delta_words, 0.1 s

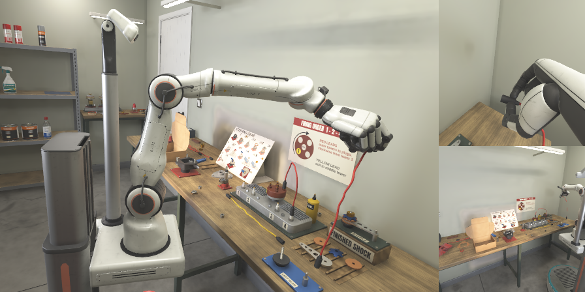R 493 225 846, 54 84 11, 64 -32 -70, 2, tips 25 50 154, 26 81 156, 9 64 89, -14 61 79, -31 59 72. Base. Camera 681, 2 27 96, 100 -8 0

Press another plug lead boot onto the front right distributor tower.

R up 4 away 3 ccw 1 tipright 1 close 2t502509497i502490495m500500499r499501499l500500499 B500500500
